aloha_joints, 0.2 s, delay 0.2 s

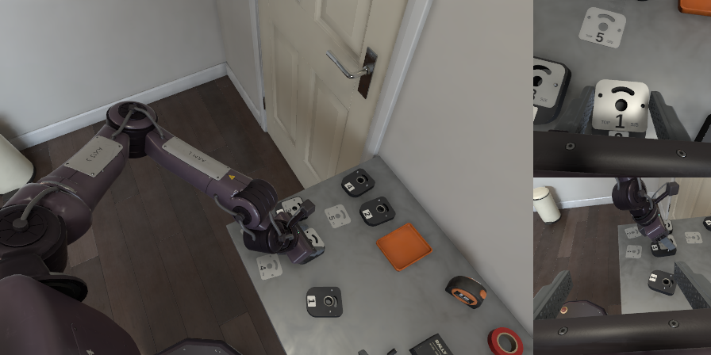R joints 31 67 -17 129 -64 31 -118, 378 -94 289, -1 87 -50, 100 0 -1, 110. L joints 63 53 -85 113 -54 -50 -45, 522 185 51, 58 4 -82, 6 -100 0, 59. Torso joints 724. Camera 313 -88 865, 20 50 -84, 90 -44 -5
[1.105, 0.926, -1.489, 1.964, -0.941, -0.871, -0.790, 0.53, 0.538, 1.167, -0.303, 2.249, -1.124, 0.534, -2.058, 1.00, 0.724]

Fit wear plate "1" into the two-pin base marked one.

[1.108, 0.918, -1.487, 1.967, -0.948, -0.868, -0.795, 0.41, 0.537, 1.168, -0.303, 2.249, -1.124, 0.535, -2.058, 1.00, 0.724]
